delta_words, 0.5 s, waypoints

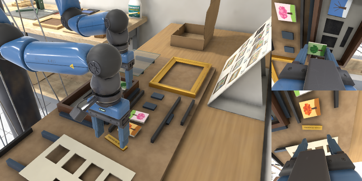R -72 436 443, 0 100 0, 87 0 -50, 69. L -61 434 721, 1 100 -4, -88 3 47, 59. Base. Camera 515, -1 55 84, 100 2 0

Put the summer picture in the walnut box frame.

R right 0 tipaway 0 L left 49 down 25 away 2 tipnear 1 close 8 B500500500
